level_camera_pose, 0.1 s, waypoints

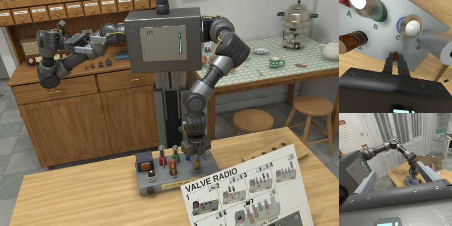R -325 389 1185, 96 7 -27, -27 2 -96, 110. L 52 834 934, 0 100 0, 92 0 40, 14. Base. Camera 912, -4 53 85, 100 7 0
R419597546596507473473502404110 L513709484500600500592500540014 B500500500

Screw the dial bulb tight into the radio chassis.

L513708483500600500591500541032
